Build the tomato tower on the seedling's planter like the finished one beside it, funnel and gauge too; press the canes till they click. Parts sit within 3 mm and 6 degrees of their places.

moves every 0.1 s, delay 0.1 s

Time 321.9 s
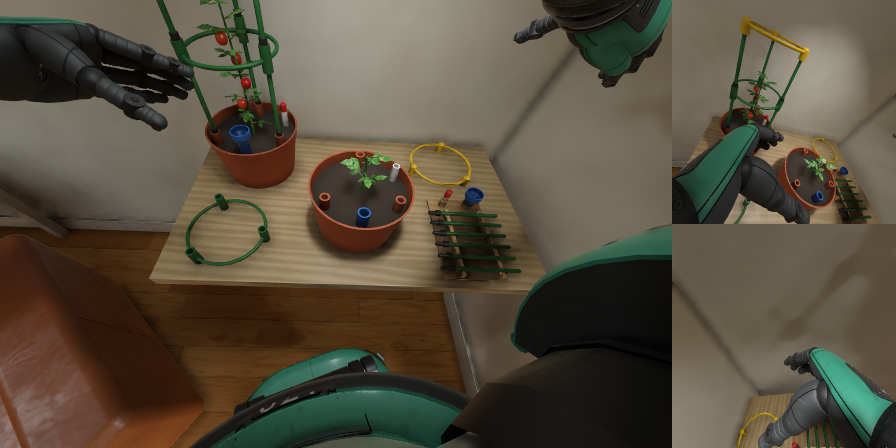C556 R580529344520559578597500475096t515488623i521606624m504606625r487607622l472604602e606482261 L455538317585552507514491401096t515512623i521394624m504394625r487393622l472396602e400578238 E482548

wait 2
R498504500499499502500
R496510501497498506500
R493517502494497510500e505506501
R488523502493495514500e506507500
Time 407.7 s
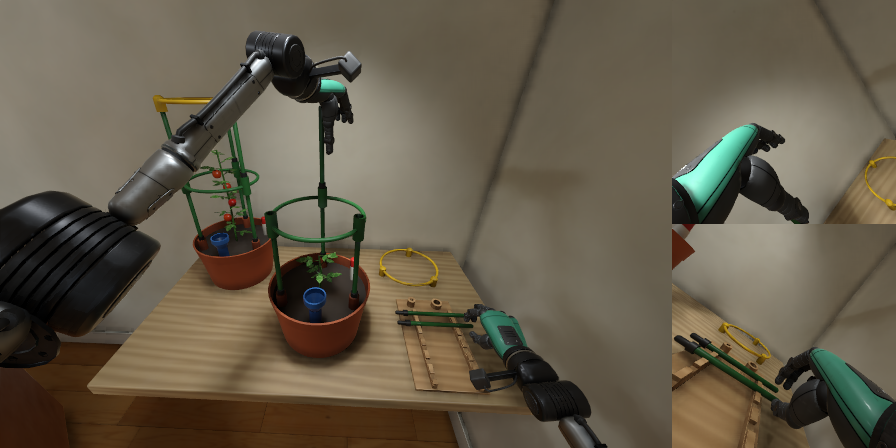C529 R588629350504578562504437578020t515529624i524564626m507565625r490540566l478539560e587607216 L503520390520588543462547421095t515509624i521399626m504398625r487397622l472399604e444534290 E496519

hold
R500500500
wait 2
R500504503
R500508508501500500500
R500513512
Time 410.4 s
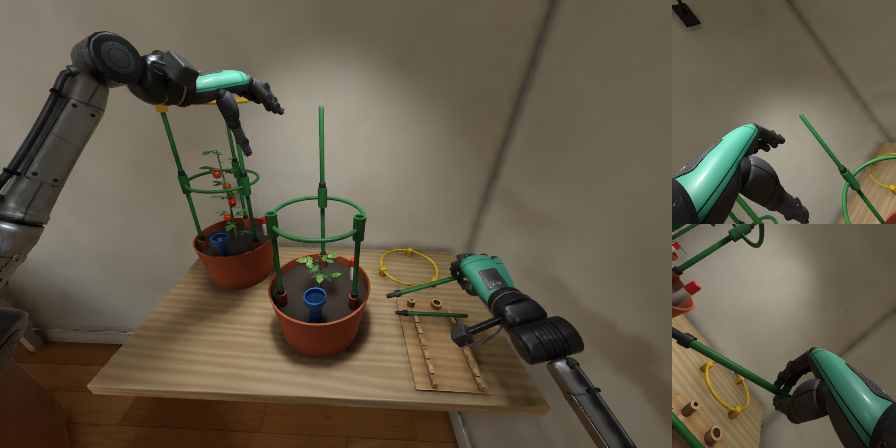C529 R571589357517566573474432568006t515536624i523556626m506558625r491541558l479540553e593604231 L461517369538577551454564438095t515509624i521399626m504398625r487397622l472399604e405557276 E496519

R479449502506493484500 L459507467505507496500
R480449502506492484500r500501499l500501499 L459507467503506496500
R481449502507492483500 L462506469502505497500
R482448503507493483500 L467504472502504498500
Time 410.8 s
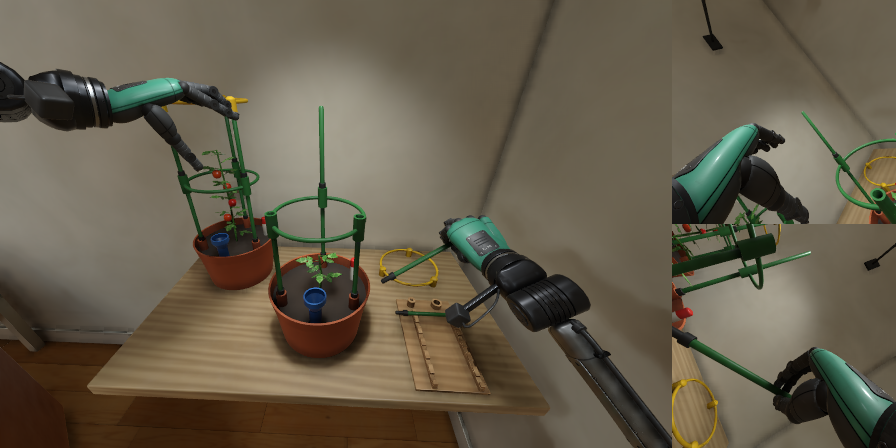C529 R562566358524554580450436558006t515536624i523556626m506558625r490542557l478542551e601595244 L443520355547571553453571447095t515509624i521399626m504398625r487397622l472399604e395566263 E496519

R482448503506493483500 L476502480501503499500
R481449502506492483500 L485501488
R481449502506492484500 L494501495
R480450502506492484500
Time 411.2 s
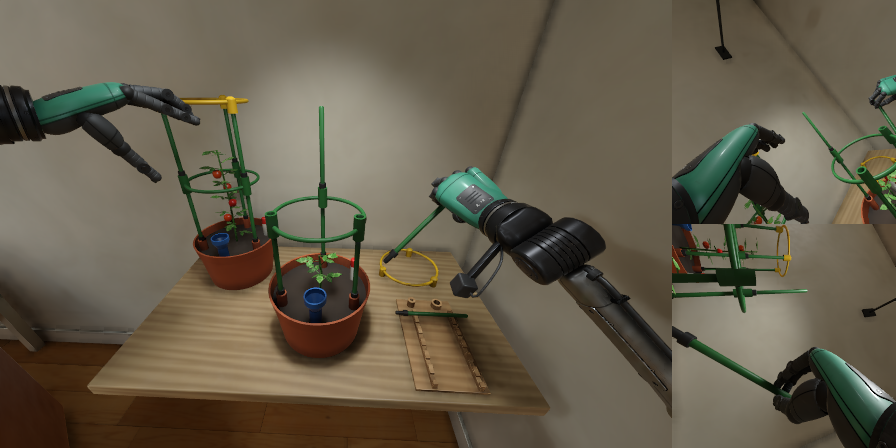C529 R554543359528539588429447546006t515536624i523556626m506558625r490542556l478542551e607581258 L434521347550569552452572450095t515509624i521399626m504398625r487397622l472399604e391568258 E496519

R476451501507492484500
R473452500507492484500
R468455499506493485500
R464458498506493486500
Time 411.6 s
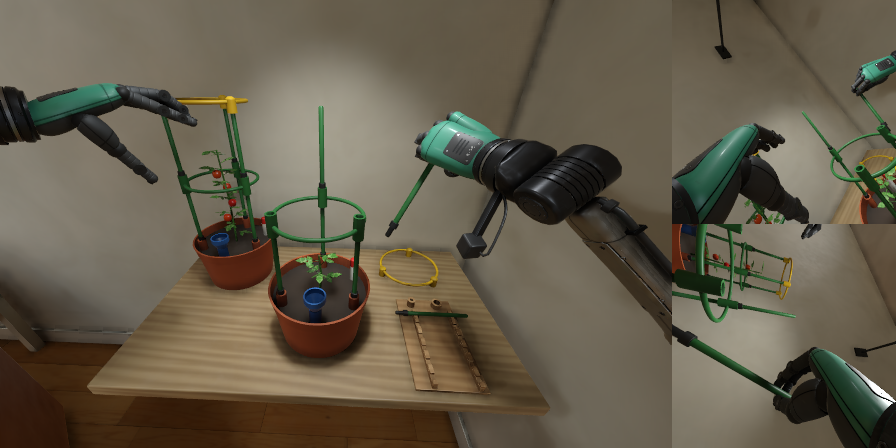C529 R543521360526524594414463534006t515536624i523556626m506558625r490542556l478542551e605568272 L434521347550570552452572450095t515509624i521399626m504398625r487397622l472399604e391568258 E496519

R459462497505493486500
R456467496505494487500
R452473495505495489500
R450479493504495490500
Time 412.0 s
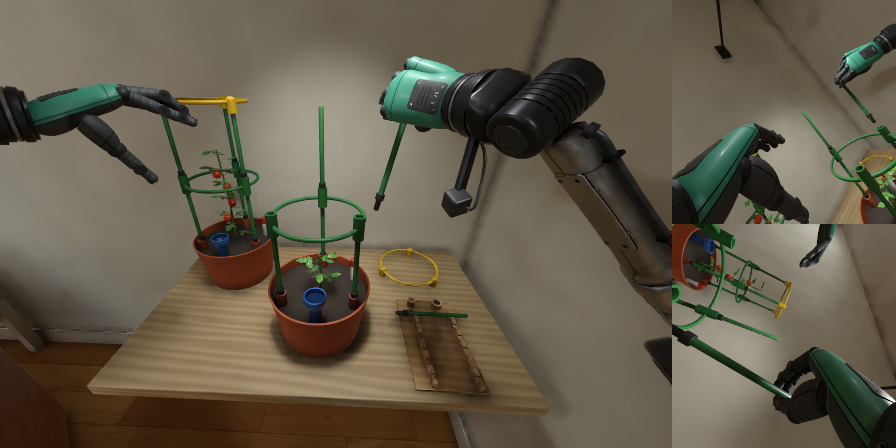C529 R525506359521512597405479524006t515536624i523556626m506558625r490542556l478542551e593557285 L434521347550570552452572449095t515509624i521399626m504398625r487397622l472399604e391568258 E496519

R448484492503495491500
R447488492503496492500
R446493492503497493500
R445498491503497494500t503513496i499493498r500501499
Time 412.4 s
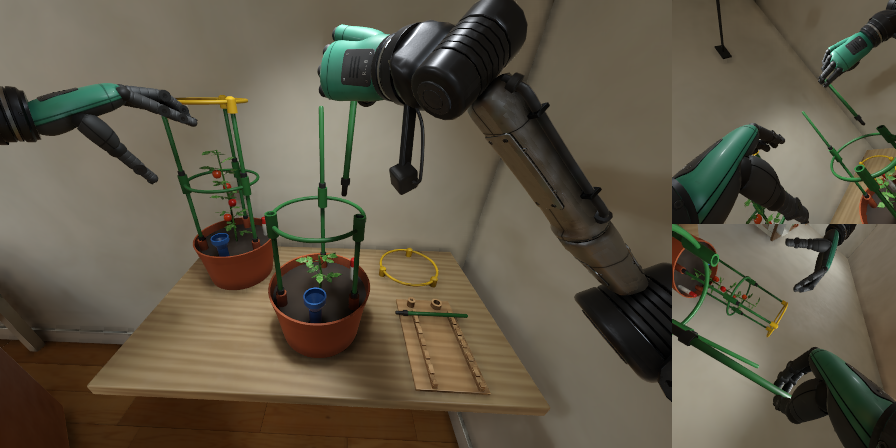C529 R502499356517505598402491517006t515536624i523556626m506558625r490542556l478542551e577550294 L434521347550570552452572450095t515509624i521399626m504398625r487397622l472399604e391568258 E496519

R445502491503497495500
R447505491502497496500
R453510492501498496500
R462513493501499497500 L500499499
